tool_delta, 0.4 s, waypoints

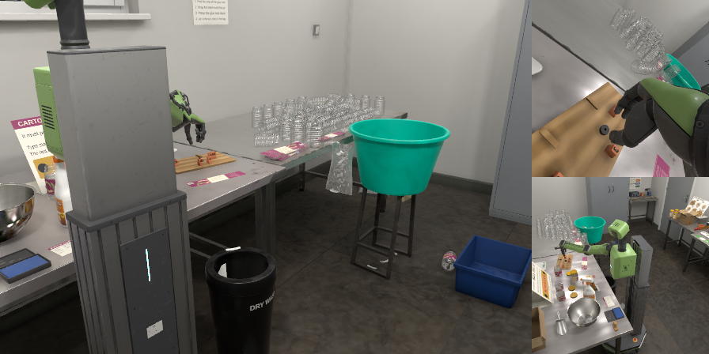R -318 502 1922, 3 100 -1, 62 -1 79, 31, tips 15 24 124, 24 70 125, 6 70 125, -10 40 66. Base. Camera 614, 0 33 94, 100 1 0

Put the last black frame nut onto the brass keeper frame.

R500500523500499499501t500500500i500499500r500500500 B500500500
